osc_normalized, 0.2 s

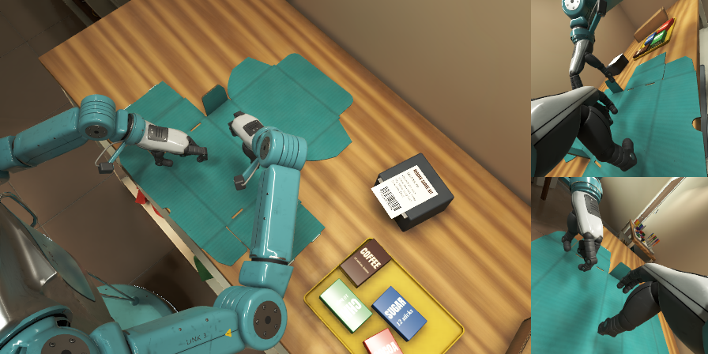R 556 -45 872, 4 12 -99, 30 95 13, 71, tips 16 5 126, 21 91 126, 4 91 125. L 453 42 829, 16 -16 -97, -70 68 -22, 35, tips 15 -12 111, 15 -82 112, 6 -43 75. Base. Camera 217 -461 1858, 29 31 -90, 71 -71 -2

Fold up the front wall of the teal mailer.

[-0.012, 0.032, -0.047, -0.048, 0.017, 0.059, -0.50, -0.002, 0.007, 0.003, -0.003, -0.005, 0.000, 0.000, -0.003, 0.000, -0.268, -0.048, -0.082, 0.018, 0.011, 0.197, 0.27, 0.000, 0.000, 0.000, 0.000, 0.000, 0.000, 0.000, 0.000, 0.000, 0.000, 0.000, 0.000]
